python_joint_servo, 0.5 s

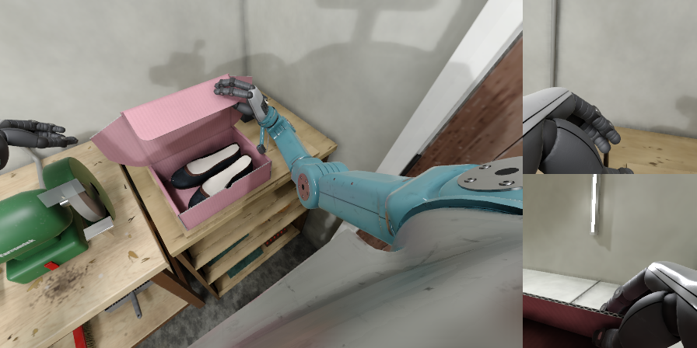R joints 41 9 22 42 133 -92 -123, 575 -240 280, 64 73 24, -33 -2 94, 0, tips 15 40 123, 23 52 125, 7 55 127. L joints 50 28 -36 100 33 -62 85, 613 107 277, 31 -72 -62, -92 -40 0, 30, tips 15 -25 124, 21 -69 126, 4 -69 125. Torso joints 411. Base. Head -34 52. Camera 98 -42 581, 51 -35 -78, -56 -83 0
right.servo_j([0.717, 0.150, 0.377, 0.731, 2.327, -1.612, -2.139])
right.gripper.move(0.000)
right.move_thumb(0.015, 0.040, 0.123)
right.move_index(0.023, 0.052, 0.125)
right.move_middle(0.007, 0.055, 0.127)
left.servo_j([0.874, 0.494, -0.628, 1.749, 0.574, -1.090, 1.477])
left.gripper.move(0.030)
left.move_thumb(0.015, -0.025, 0.124)
left.move_index(0.021, -0.069, 0.126)
left.move_middle(0.004, -0.069, 0.125)
torso.move(0.411)
base.move(0.000, 0.000, 0.000)
head.move(-0.599, 0.902)

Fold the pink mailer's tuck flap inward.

right.servo_j([0.566, 0.081, 0.428, 1.093, 2.203, -1.350, -1.891])
right.move_thumb(0.015, 0.038, 0.124)
right.move_index(0.023, 0.053, 0.125)
right.move_middle(0.006, 0.056, 0.127)
left.servo_j([0.873, 0.495, -0.628, 1.747, 0.575, -1.087, 1.475])
left.move_thumb(0.015, -0.024, 0.125)
left.move_index(0.021, -0.070, 0.126)
